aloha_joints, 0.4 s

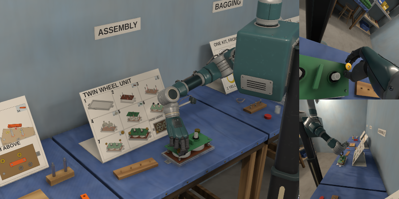R joints 44 27 -82 97 85 -71 -80, 317 39 64, 1 0 -100, -77 64 0, 24, tips 15 27 124, 24 67 125, 6 66 126, -10 40 64, -21 39 58. Torso joints 842. Base. Camera -258 1300 980, 44 -78 -45, -87 -50 1
[0.773, 0.479, -1.427, 1.688, 1.476, -1.243, -1.388, 0.25, 0.015, 0.027, 0.124, 0.024, 0.067, 0.125, 0.006, 0.066, 0.126, -0.010, 0.040, 0.064, -0.021, 0.039, 0.058, 0.842, 0.000, 0.000, 0.000]

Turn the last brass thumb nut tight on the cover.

[0.837, 0.381, -1.478, 1.591, 1.538, -1.421, -1.648, 0.21, 0.015, 0.029, 0.124, 0.023, 0.063, 0.125, 0.006, 0.063, 0.125, -0.010, 0.040, 0.066, -0.021, 0.039, 0.060, 0.842, 0.000, 0.000, 0.000]
